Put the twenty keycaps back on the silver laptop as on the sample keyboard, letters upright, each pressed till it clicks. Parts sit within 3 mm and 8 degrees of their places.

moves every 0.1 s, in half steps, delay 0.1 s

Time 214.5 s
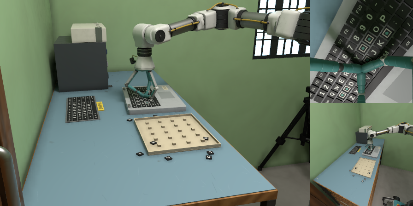C519 R492600557498600500598502522000t500496664i504503665m495503665e577513591

R512464473500504498500t500499501i499499500m501499500
R516456436500510500500t500492501i506503500m494503500
R522464391500518500500t500488501i511506500m490506501
R523480361500522500500t500489501m491506501e462482463
R526494347500524500500
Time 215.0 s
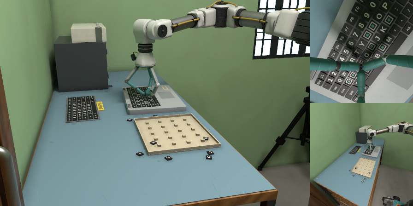C519 R494594548499600500599501517012t500487667i510506667m489506667e576510589

R528496343500526500500
R528498343500526500500e446488439
R528498343500526498500e443484429
R528500343500526498500
R528498343500526500500
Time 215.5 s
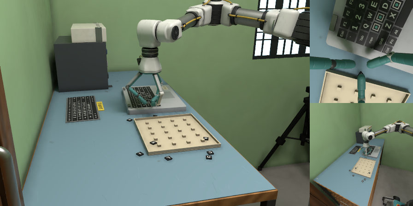C519 R499594515500600500600500498024t500481668i516509668m484509668e565506577

R528498343498526500500e446494413
R526498345498526500500e449490406
R526496345498526500500
R526496345500526500500
R528498343500526500500e459498387
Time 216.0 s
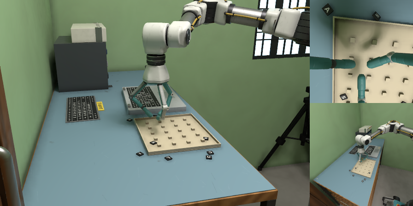C519 R504594482500600500598500479024t500481668i516509668m484509668e553503557

R528500343500526500500e465498381
R528498343498526500500e470500376
R526500349498524500500e476508376
R522518373498520500500e484514393
R515534406500514500500e490524419
